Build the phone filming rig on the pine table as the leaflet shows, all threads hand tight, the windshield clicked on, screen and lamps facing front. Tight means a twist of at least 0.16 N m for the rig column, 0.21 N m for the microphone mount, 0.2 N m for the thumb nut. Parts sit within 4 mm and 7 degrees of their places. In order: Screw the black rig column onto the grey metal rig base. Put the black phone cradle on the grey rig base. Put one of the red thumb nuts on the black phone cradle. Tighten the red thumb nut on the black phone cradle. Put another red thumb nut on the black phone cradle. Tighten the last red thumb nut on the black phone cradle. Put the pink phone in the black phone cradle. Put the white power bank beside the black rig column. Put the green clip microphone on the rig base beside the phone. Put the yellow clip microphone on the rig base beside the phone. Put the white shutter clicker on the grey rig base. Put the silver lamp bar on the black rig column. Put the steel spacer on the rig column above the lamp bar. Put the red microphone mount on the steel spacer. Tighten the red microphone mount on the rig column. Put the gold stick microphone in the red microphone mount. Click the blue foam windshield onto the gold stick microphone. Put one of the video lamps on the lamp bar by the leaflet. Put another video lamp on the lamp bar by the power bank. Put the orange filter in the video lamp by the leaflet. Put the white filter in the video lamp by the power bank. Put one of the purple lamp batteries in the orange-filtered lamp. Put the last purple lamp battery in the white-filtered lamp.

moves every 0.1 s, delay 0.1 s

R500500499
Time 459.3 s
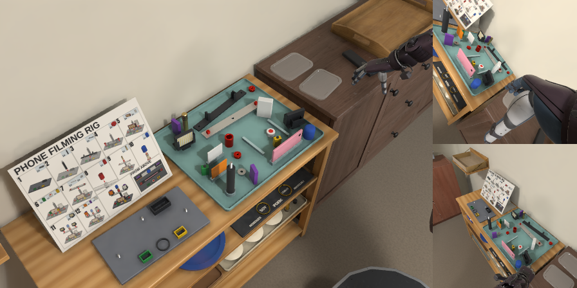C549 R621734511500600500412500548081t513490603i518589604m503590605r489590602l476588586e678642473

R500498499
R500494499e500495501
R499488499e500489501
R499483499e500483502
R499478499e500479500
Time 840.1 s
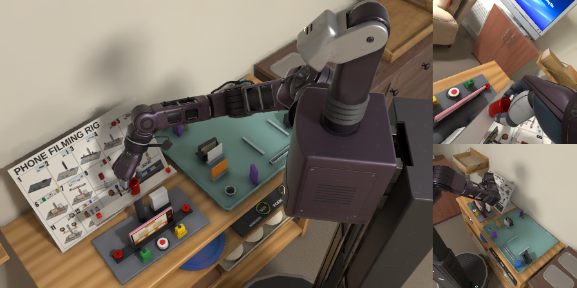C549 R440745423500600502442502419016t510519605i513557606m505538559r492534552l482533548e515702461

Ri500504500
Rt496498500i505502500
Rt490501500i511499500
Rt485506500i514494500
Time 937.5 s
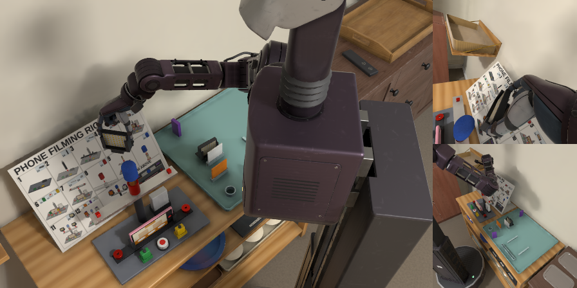C549 R431706434495597476401499515048t513498605i512580606m506538553r492536547l482535543e522678460

R479495457500479500500
R480502458499479500500
R481509460499479500500t500521500
R483519464500479500500
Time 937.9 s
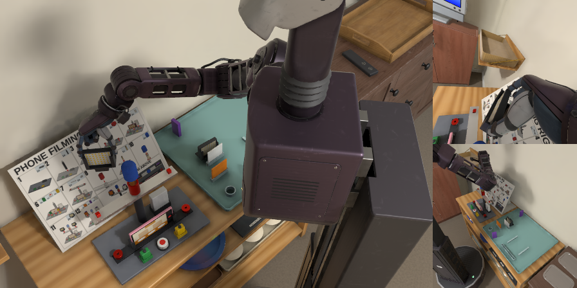C549 R423706418503597475401499486048t513498605i512580606m506538553r492536547l482535543e508679455

R485528468500479500500
R488536475500479501500
R492540482500479501500
R495543489500480501500
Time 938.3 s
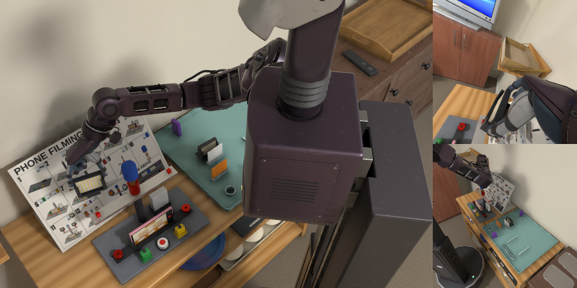C549 R418718407510597477409499458048t512498604i512580606m506538553r492536547l482535543e498681447

R498541494500481500500
R499536496500486500500
R500526498
R501515499501498501500
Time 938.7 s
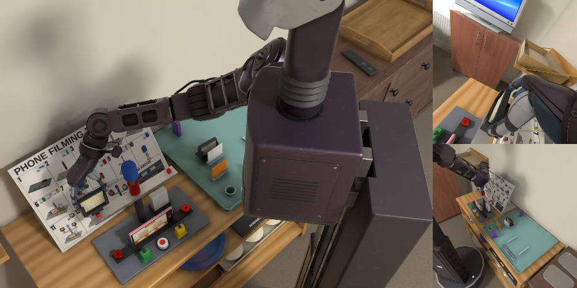C549 R417733405515597479421499438048t512498604i512580606m506538553r492536547l482535543e492683440

hold
hold
hold
hold
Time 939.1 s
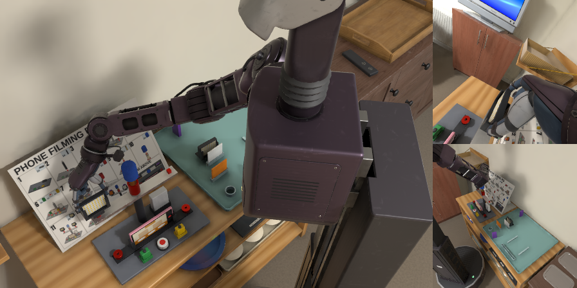C549 R417736405515597480422499438048t512498604i512580606m506538553r492536547l482535543e492683439

hold
hold
R501499498
R502499498
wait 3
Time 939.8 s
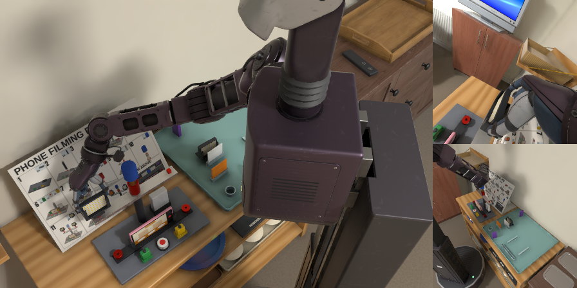C549 R417736405515597480422499438048t512498604i512580606m506538553r492536547l482535543e492683439

hold
R500500499499500499500
R501501499
R501503499
R501504499
R500504499
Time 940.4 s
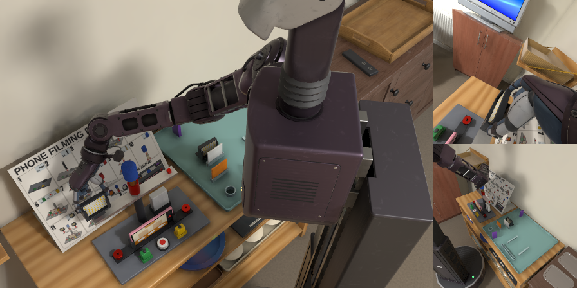C549 R417736405515597479422499438048t512498604i512580606m506538553r492536547l482535543e492684439

R500504499
R501504499
R501505499
R501505499
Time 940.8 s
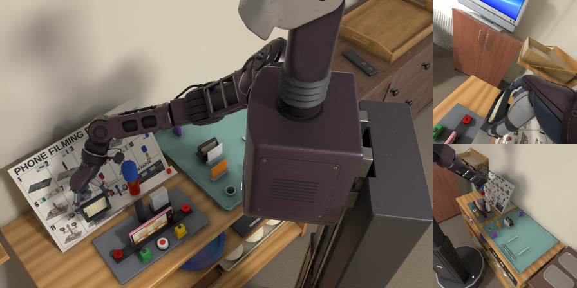C549 R417738405515597479422499438048t512498604i512580606m506538553r492536547l482535543e491684438

R500504499
R500504499
hold
R501501498
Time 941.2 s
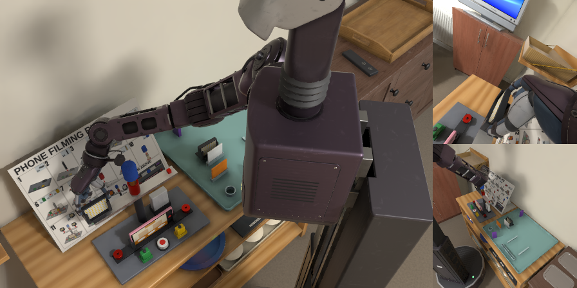C549 R417740405515597479422499438048t512498604i512580606m506538553r492536547l482535543e491684437

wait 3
R501501499t501510501i501492501
Rt500499500i500499500
Rt500498500i500502500
Rt500496500i500503500
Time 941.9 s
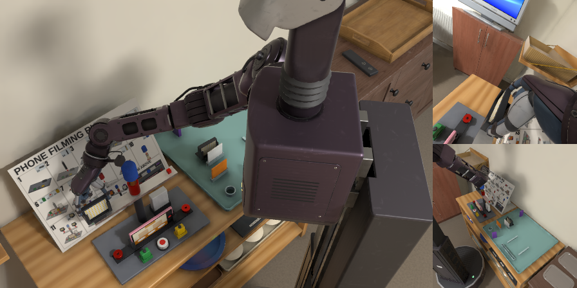C549 R417741405515597479422499438050t512497604i512581605m506538553r492536547l482535543e491684437

Rt500493499i500506499m500499502r500500501l500500501
Ri500506499m500499506r500499504l501498502
Rt501496499i501505499m500498506r500499503l500498504
Rt501499500i501501500m500499506r500498505l500499503
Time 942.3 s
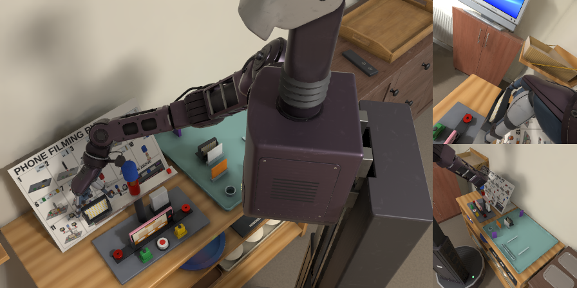C549 R417741405515597479422499438060t512490603i512589604m506536556r492535550l482534544e491684437

R500492499t500501500m500500504r500500503l500500502
R500480499i500498500r500501503l500501503
R496471506501500501500m500501502r500500502
R489470518i500499500r500499502l500500501
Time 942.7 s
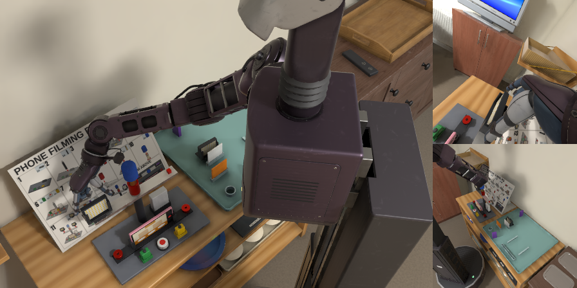C549 R417736405515597479422499438059t513490603i513588604m506536561r492535554l482533548e492684438

R482478531502501501500l501500501
R479490542502501502500
R488500547503500502500
R505504549503500502500l500499501
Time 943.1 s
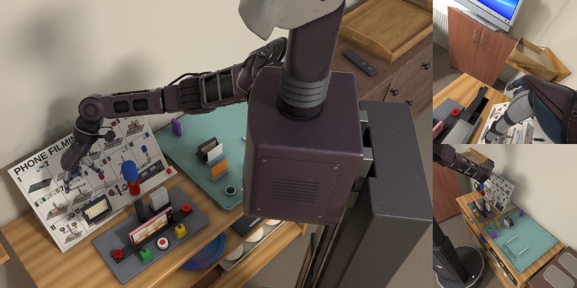C549 R410730418513597481421499438059t512490603i513588604m506537562r492534555l482534549e487678441

R521504546503500502500
R533504540503500502500
R533503531
R527502521502500501500
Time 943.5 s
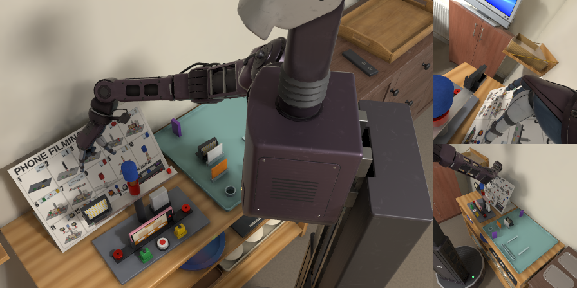C549 R418731436511598485421499438059t512490603i513588604m506537562r492534555l482533550e493677448

R517501511
R508500504
hold
hold
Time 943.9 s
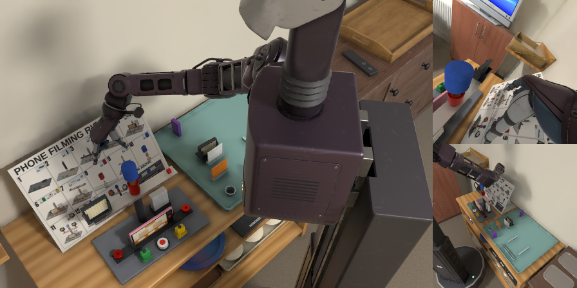C549 R424732441510599486421499438059t512490603i513588604m506537562r492534555l482533550e500677453

hold
hold
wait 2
B496495500
B488485501
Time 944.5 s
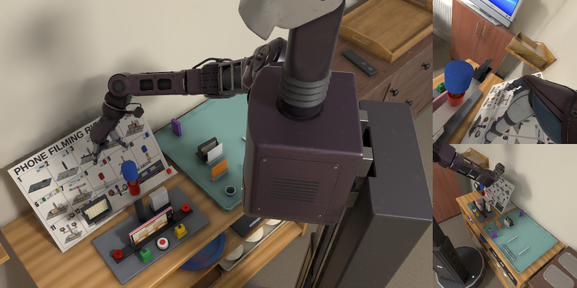C549 R424732441510599486421500438059t512490603i513588604m506537562r492534555l482533550e500677453

B477473501
B470464501
B468461501
B472465501
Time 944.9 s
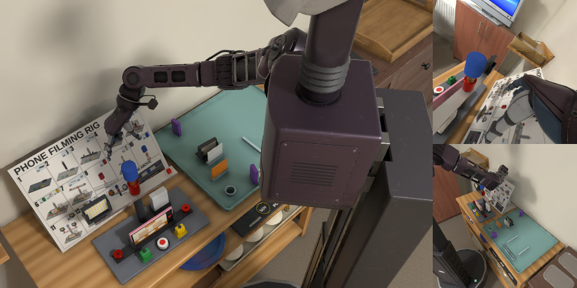C549 R435732451510599487422500438059t512490603i513588604m506537562r492534555l482533550e510677462

B479475501
B490488500
hold
hold
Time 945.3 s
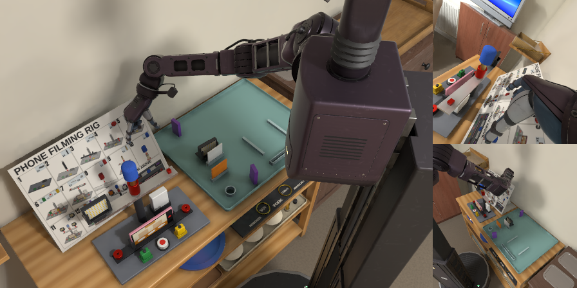C549 R444732459510599486422499438059t512490603i513588604m506537562r492534555l482533550e520677471

hold
hold
hold
hold
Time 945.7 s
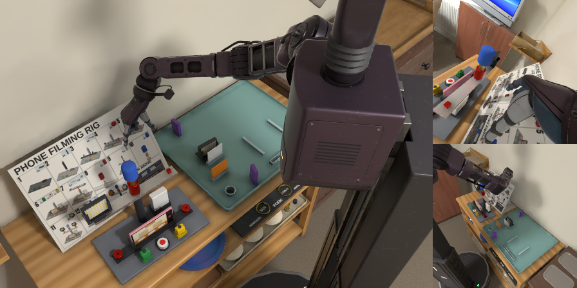C549 R443732458510599486422500438059t512490603i513588604m506537562r492534555l482533550e519677471

hold
hold
hold
hold
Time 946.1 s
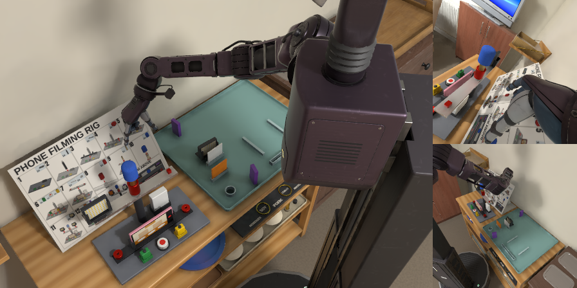C549 R443732458510599487422500438059t512490603i513588604m506537562r492534555l482533550e519677471

hold
R501500499
R500505499e500506500
R500514498e500515500
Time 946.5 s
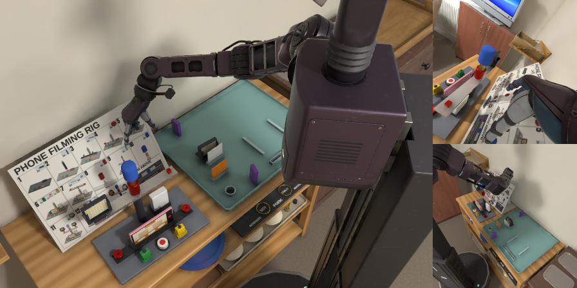C549 R443732459510599486422499438059t512490603i513588604m506537562r492534555l482533550e519677471

R500522498e500522500
R501525499e500524500
R501523500e500523500
R501518499e501521501
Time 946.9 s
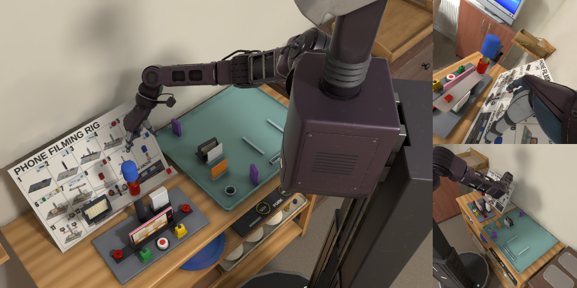C549 R443741458510599486422500438059t512490603i513588604m506537562r492534555l482533550e519684471

R500509499
hold
hold
R501500498
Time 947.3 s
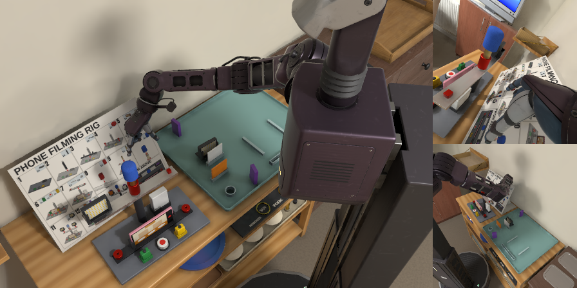C549 R443745459510599486422499438059t512490603i513588604m506537562r492534555l482533550e519690471

hold
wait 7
R513504507501500501500
R526509515502500502500
R538514523503500502500
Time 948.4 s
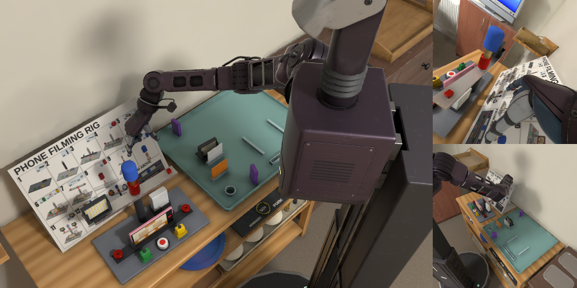C549 R444745459510599487422499438059t512490603i513588604m506537562r492534555l482533550e521690471

R542515525503501502500
R544517526504501502500
R544517525504500503500
R543517525504500503500
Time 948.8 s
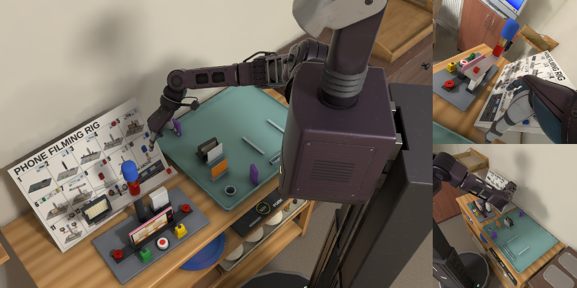C549 R460751469507599491421500439059t512490603i513588604m506537562r492534555l482533550e536690477

R543518525503500502500
R543519526503500502500
R542520526503500502500
R539520523504501502500
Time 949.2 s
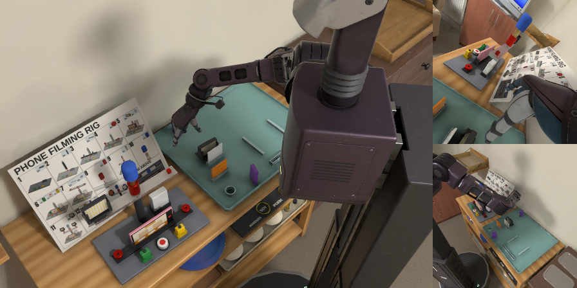C549 R476758480503600495421499439059t512490603i513588604m506537562r492534555l482533550e549688480

R534521520503501502500
R522521512502500501500
R510520505
R501512500501500500500
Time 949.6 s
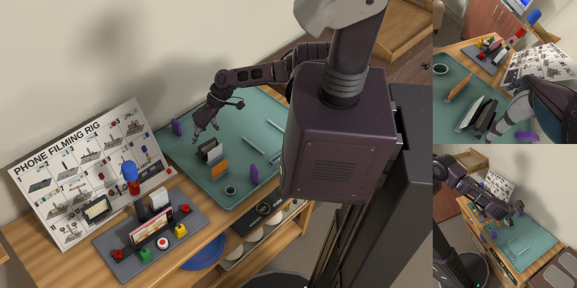C549 R489766488500600499421499439059t512490603i513588604m506537562r492534555l482533550e557689479

hold
R500500499
hold
hold
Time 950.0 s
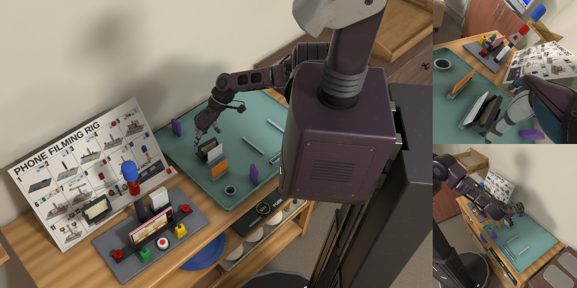C549 R490770489500600500421499439059t512490603i513588604m506537562r492534555l482533550e555691477

hold
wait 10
R499504500
R499509500501500499500
R499512500
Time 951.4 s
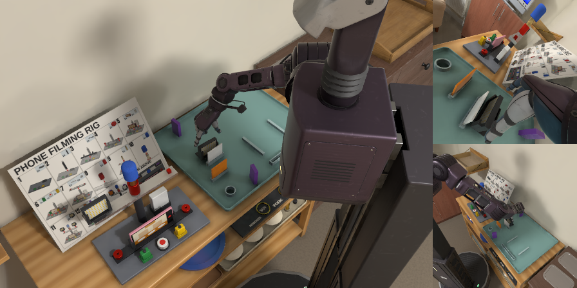C549 R490770489500600500421500439059t512490603i513588604m506537562r492534555l482533550e555691477

R499513499
R499513499
R500513498
R500509499
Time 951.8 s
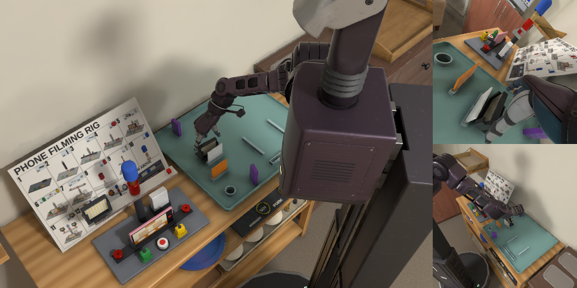C549 R490776489501600500421501439059t512490603i513588604m506537562r492534555l482533550e551694474

R500506499
hold
R500501499
hold
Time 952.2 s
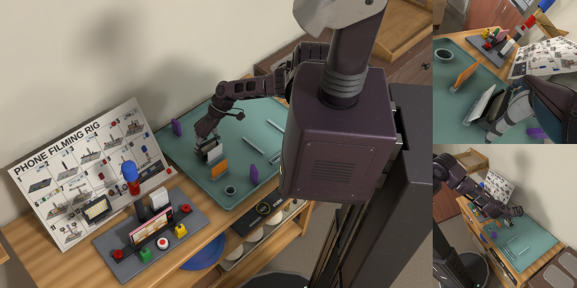C549 R490779489500600500421501439059t512490603i513588604m506537562r492534555l482533550e549696473

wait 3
Rt501500500
hold
Rt500501501i499490502
hold
Ri500492501
Rt500506502
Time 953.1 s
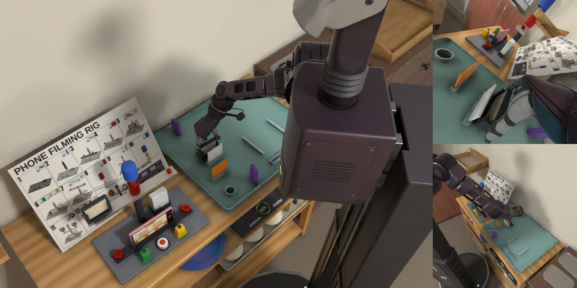C549 R490779489501600500421501439056t513491603i512581605m506537562r492534555l482533550e549696473

Rt501514503i501491501m500500498r500500498l500500498
Rt501521504i501484502m500500497l501500498
R500498499i500483501r500500497
R500496499t500519502i501479500m500500497l501501498
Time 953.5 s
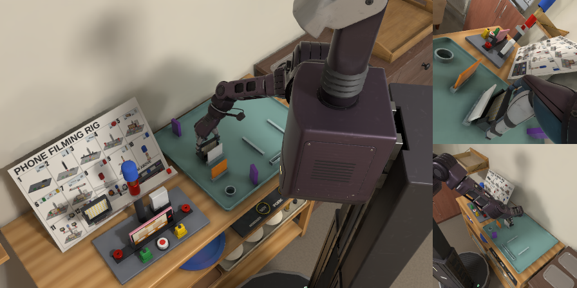C549 R490779489501600500421501439051t513495605i513580605m506537561r492534554l482533549e549696473

R500492499m500500497r500500498
R500485499r500500498l500500498
R500479499m500500497r500500498l500500498
R500470499
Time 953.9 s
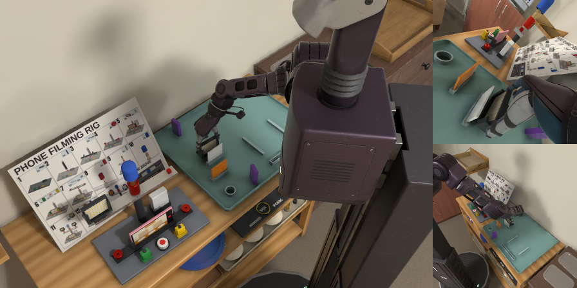C549 R490776489501600501421501439049t513496605i513579605m506537557r492534551l483533547e551694474

R500468499m500500498r500500498l500500498e517480517
R500478499m500500498r500500498
hold
hold
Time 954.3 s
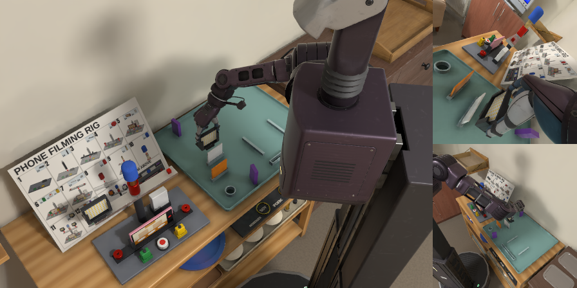C549 R490765489501600501421501439049t513496605i513579605m506537555r492534549l482533544e557688480

Rm500501499r500501499l500501499
hold
hold
R497483493
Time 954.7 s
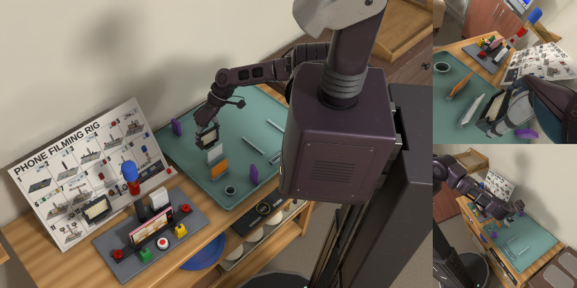C549 R490765489501600500421501439049t513496605i513579605m506538553r492534548l482534543e557688480

R492467486r499501499l500501499
R486459475
R481461465
R477465458499499501500
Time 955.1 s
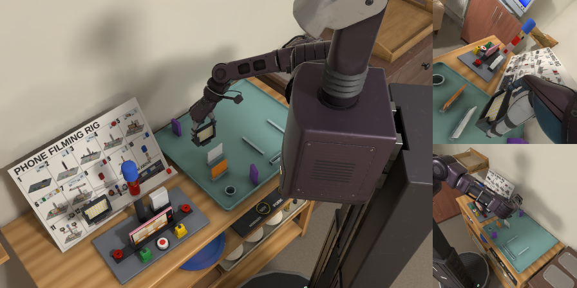C549 R486753483501600501421501439049t513496605i513579605m506538553r491535547l482535543e560682484

R475469455
R474472454
R474473453
R474475452500500501500
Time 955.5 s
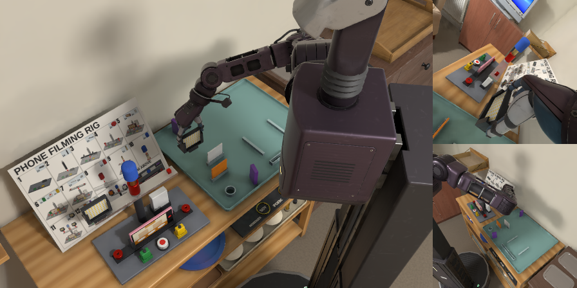C549 R476741465500600501421500438049t513496605i513579605m506538553r491535547l482535542e557678487

R474476452500499501500
R474480453
R475485456
R483499469
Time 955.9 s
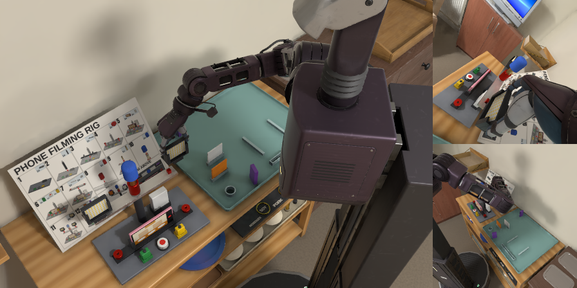C549 R466733447499600501422500438049t513496605i513579605m506538553r491535547l482535542e548684483

R492510485
R499511496
R501505499
hold
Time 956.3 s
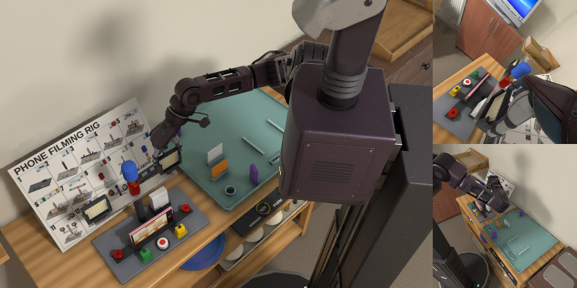C549 R463735441499600501422500438049t513496605i513579605m506538553r491535547l482535542e543690479

hold
hold
hold
hold
R500500499
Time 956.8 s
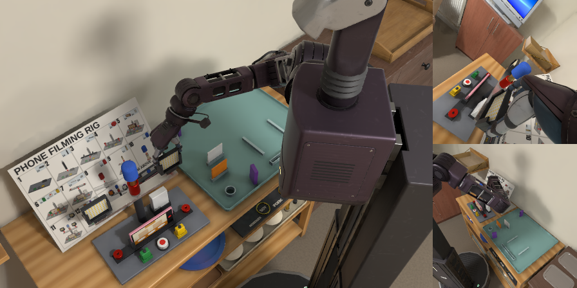C549 R463736441499600500422500438049t513496605i513579605m506538553r491535547l482535542e543690478

R499501499500500501500
R499503499t501517502r500501500
R500504499
R501505499
R500505499
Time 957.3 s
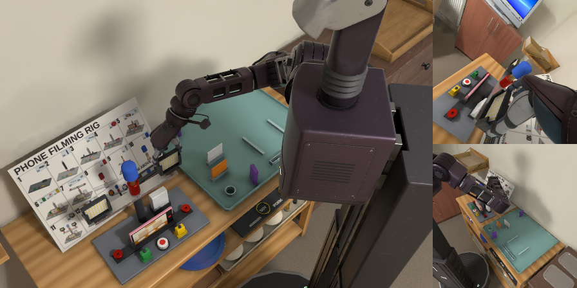C549 R463737441498600500422499438049t513496605i513579605m506538553r491536547l482535542e543690478

R500505499
R500504499
R500504499
R500504499
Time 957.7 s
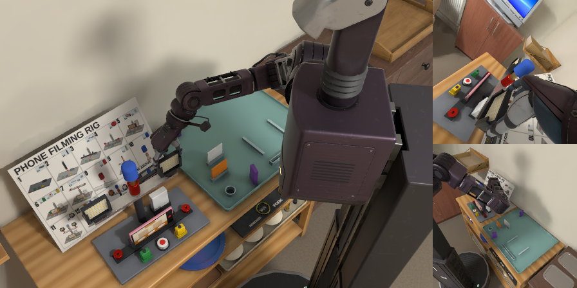C549 R463739441498600500422499438049t513496605i513578605m506538553r491536547l482535542e543691478

R500504499
R500504499
R500503499
hold
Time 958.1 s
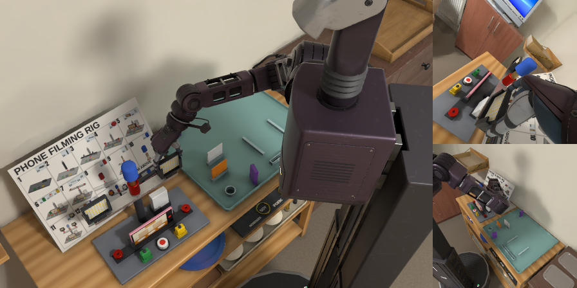C549 R463741441498600500422499438049t513496605i513578605m506538553r491536547l482535542e543692477

hold
Rt500508502i500490501
Rt500501500i500499500
Rt500499500i500502500
Rt500498499i500504500
Rt500497499i500508499m500499502r500500501l500500501
Rt500497499i500508498m500499505r500497503l501498504
